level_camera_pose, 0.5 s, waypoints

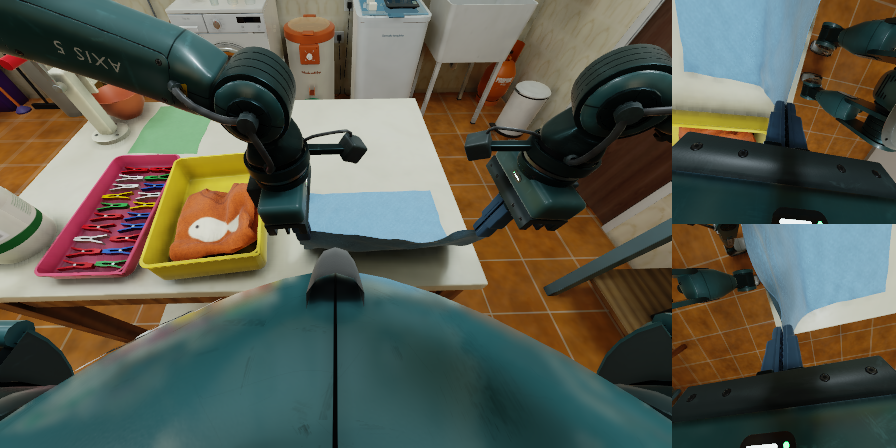R 231 322 220, -9 100 0, -2 0 100, 2. L -51 324 215, 9 100 -1, 2 -1 -100, 2. Base. Head 0 55. Camera 1357, 0 82 57, 100 0 0
R558581305491600500498500600002 L487581304509600499502499400002 B500500500 E500500

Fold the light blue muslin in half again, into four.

R558581315492599491498509600000 L487581313507599491502490400000
